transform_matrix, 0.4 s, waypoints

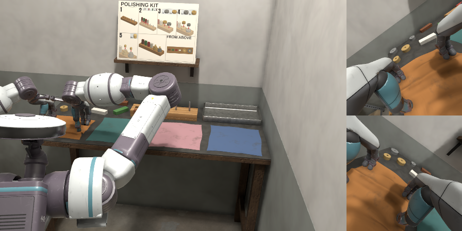R 786 -51 821, -1 1 -100, 98 -21 -1, 53, tips 21 21 154, 30 95 155, 6 94 154. L 840 127 821, 0 0 -100, -98 21 0, 66, tips 22 -14 153, 30 -101 155, 6 -101 154. Base. Camera -729 -361 1582, 90 -9 -43, -9 -100 3
right matrix: 0.214 0.977 -0.006 0.786 0.977 -0.214 0.009 -0.051 0.008 -0.008 -1.000 0.821; gripper: 0.053; thumb: 0.021 0.021 0.154; index: 0.030 0.095 0.155; middle: 0.006 0.094 0.154
left matrix: -0.212 -0.977 0.000 0.840 -0.977 0.212 0.002 0.127 -0.002 0.000 -1.000 0.821; gripper: 0.066; thumb: 0.022 -0.014 0.153; index: 0.030 -0.101 0.155; middle: 0.006 -0.101 0.154
base: 0.000 0.000 0.000

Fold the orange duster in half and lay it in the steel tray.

right matrix: 0.216 0.976 -0.016 0.781 0.976 -0.216 0.009 -0.051 0.006 -0.018 -1.000 0.817; gripper: 0.032; thumb: 0.021 0.034 0.154; index: 0.030 0.082 0.155; middle: 0.006 0.089 0.154
left matrix: -0.212 -0.977 -0.008 0.835 -0.977 0.212 0.002 0.127 -0.001 0.008 -1.000 0.818; gripper: 0.047; thumb: 0.022 -0.027 0.153; index: 0.030 -0.089 0.155; middle: 0.006 -0.098 0.154
